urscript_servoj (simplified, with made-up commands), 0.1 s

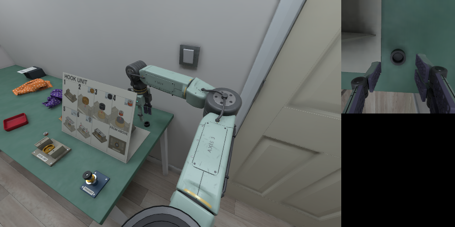R joints 42 101 -88 90 -79 92 -11, 778 32 859, 0 0 -100, 85 -52 0, 52. Torso joints 599. Base. Head -10 42. Camera 239 -14 1336, 74 -13 -66, -17 -99 0
servoj([0.7366, 1.7624, -1.5383, 1.5662, -1.3802, 1.6041, -0.1855])
rq_move(144)
set_torso([0.599])
set_base([0.000, 0.000, 0.0000])
set_head([-0.1709, 0.7273])

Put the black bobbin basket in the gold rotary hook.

servoj([0.7427, 1.7555, -1.5448, 1.5739, -1.3851, 1.5979, -0.1853])
